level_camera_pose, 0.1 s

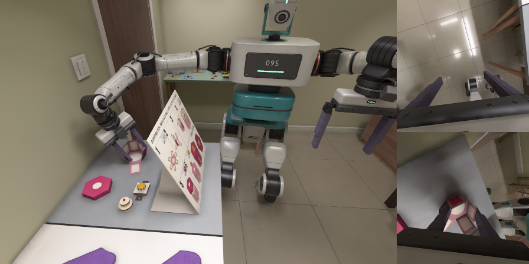R -260 485 600, 26 93 26, 65 -36 67, 67. L 418 340 438, 0 100 0, -98 0 22, 128. Base. Camera 512, -1 55 84, 100 1 0
R435621400526593526565464567067 L605585359500600500402500522128 B500500500

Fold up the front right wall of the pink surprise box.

R434623399526593526565463567051 L604585359500600500402500522128
